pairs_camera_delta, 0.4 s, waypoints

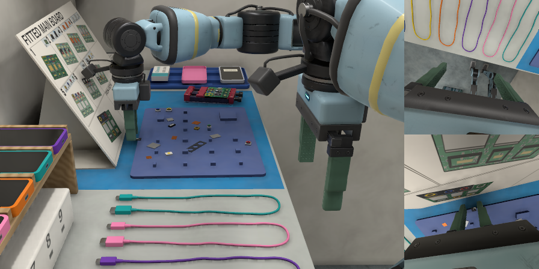R -154 -6 983, 1 91 42, -3 -42 91, 25. L 149 51 574, 0 91 41, -4 -41 91, 110. Base. Camera 426, 0 -91 -41

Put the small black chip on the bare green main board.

R: position x=+0 y=+1 z=+1 rotation rx=-0.1 ry=+0.0 rz=+0.0 | L: position x=+0 y=+0 z=+0
